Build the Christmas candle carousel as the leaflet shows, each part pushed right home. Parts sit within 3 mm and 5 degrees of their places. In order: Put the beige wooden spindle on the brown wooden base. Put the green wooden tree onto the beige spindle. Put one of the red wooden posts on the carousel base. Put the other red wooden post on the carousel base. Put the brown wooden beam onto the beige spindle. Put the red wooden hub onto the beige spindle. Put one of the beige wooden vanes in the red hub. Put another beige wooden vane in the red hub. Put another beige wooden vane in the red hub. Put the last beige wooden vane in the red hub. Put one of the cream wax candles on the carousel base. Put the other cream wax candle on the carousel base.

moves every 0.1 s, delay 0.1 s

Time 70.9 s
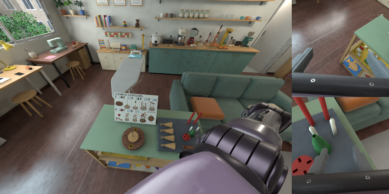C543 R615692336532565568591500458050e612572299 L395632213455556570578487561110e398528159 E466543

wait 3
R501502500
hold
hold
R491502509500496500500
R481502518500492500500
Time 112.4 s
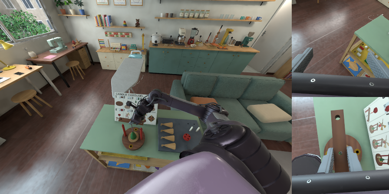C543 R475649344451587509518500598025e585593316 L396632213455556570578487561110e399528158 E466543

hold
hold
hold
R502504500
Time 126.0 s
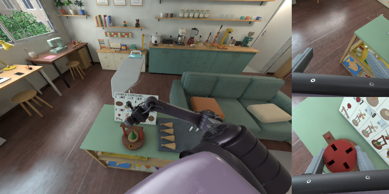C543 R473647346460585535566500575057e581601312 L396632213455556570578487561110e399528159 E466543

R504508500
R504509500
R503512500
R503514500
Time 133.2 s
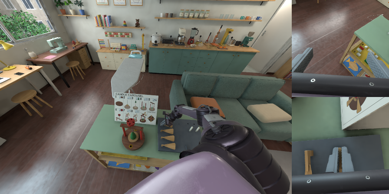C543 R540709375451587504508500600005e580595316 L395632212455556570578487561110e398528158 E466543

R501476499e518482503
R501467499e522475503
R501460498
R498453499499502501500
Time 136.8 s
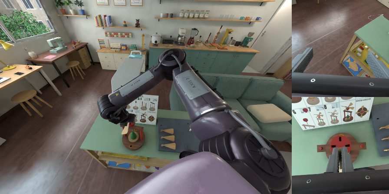C543 R475637339510588547598499481005e528538334 L396632213455556570578487561110e399528159 E466543

R502511498
hold
R503501500
hold
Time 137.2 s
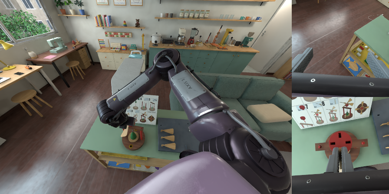C543 R475640339510588547598499480005e526538333 L396632213455556570578487561110e399528159 E466543

hold
hold
R503500500
R503500501
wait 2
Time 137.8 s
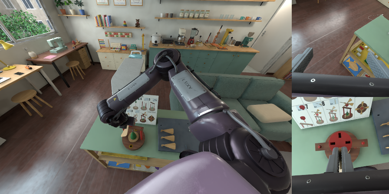C543 R475640339510588547598499480005e527538333 L396632213455556570578487561110e399528159 E466543

hold
R502502500e485501495
R502504500501500501500e484499494
R502507500e481501493
R503510499500500500500e480503493
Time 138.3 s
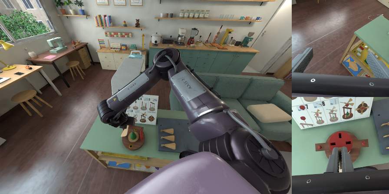C543 R475641339509588547598500480005e525537332 L396632213455556570578487561110e399528159 E466543

R503507500
R503503500
hold
hold
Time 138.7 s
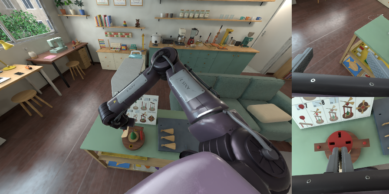C543 R475643339509588547598500480005e524537332 L396632213455556570578487561110e399528159 E466543

R503504500
R502507499
R502507499
R503506500
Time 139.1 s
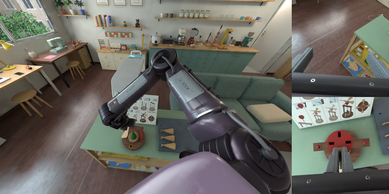C543 R475645339509588547598500480005e523538332 L396632213455556570578487561110e399528159 E466543

hold
hold
hold
R503503500499500500515
hold
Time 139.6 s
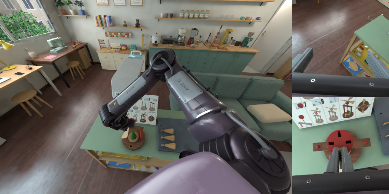C543 R475646339509587548598500480005e523539332 L396632213455556570578487561110e399528159 E466543

hold
hold
hold
hold
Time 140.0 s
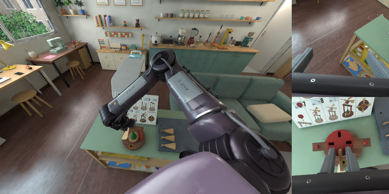C543 R475646339509588547598500480020e524539332 L396632213455556570578487561110e399528158 E466543

R502498498
R501489493e484494492
R501479488e482481488
R508475486501504500500e483477486
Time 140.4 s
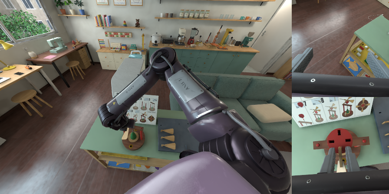C543 R474641336509588547598500481020e522534330 L396632213455556570578487561110e399528158 E466543

R516479486501510500500e484479486
R525494492500514500500e487489490
R533508500500517500500e488497493
R536516505500519500500e491506498 L505501501
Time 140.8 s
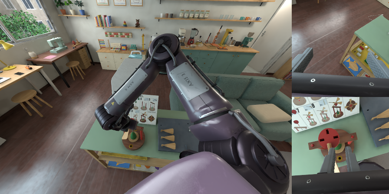C543 R484637333518588545592501462020e522526328 L396632213455556570578487561110e399528159 E466543

R535517505500519500500
R535518504500518499500
R534518505500518499500
R533520506500518500500
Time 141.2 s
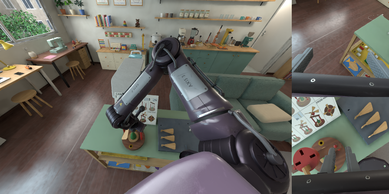C543 R498645335530587538578500437020e526531331 L396632213455556570578487561110e399528159 E466543

R532523508501519500500
R531526510501519500500
R530528512500518500500
R528531514500518500500
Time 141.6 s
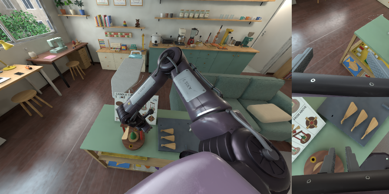C543 R511656339540587528557500418020e533540335 L396632213455556570578487561110e399528159 E466543

R527533515500518499500
R525536517500518500500e504539504
R524538518500518500500e506543502
R525540520500518500500e501544499
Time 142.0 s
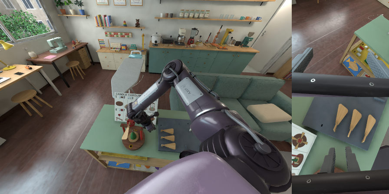C543 R521672346547587515532500405020e539554337 L396632213455556570578487561110e399528159 E466543

R523541521501518500500e497543495
R523541521501518500500e493545492
R522541520500517500500e488545488
R520536517500515500500
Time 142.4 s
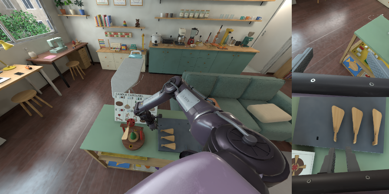C543 R530690356550586502504499400020e542572335 L396632213455556570578487561110e399528158 E466543

R516528513501512500500
R510515507501507501500
hold
hold
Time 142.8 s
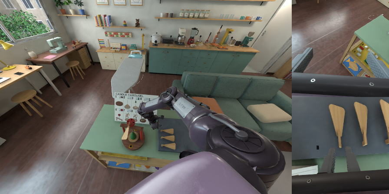C543 R535697359550587496492500400020e540580332 L396632212455556570578487561110e399528158 E466543

R502500500
hold
hold
R507507499
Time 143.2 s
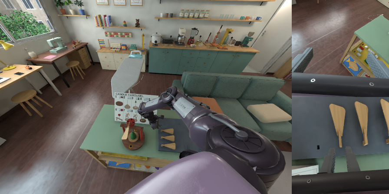C543 R534697360550587496492500400020e540580332 L396632213455556570578487561110e399528158 E466543

R511515498
R513519497e486524487
R514519498
R515518497
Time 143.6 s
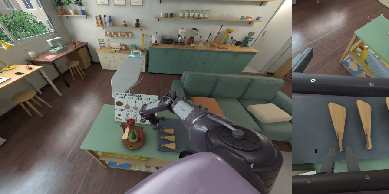C543 R539705359550587496492500400020e540586329 L396632213455556570578487561110e399528158 E466543

R512515497500500500500
R507508498
R504502498
hold
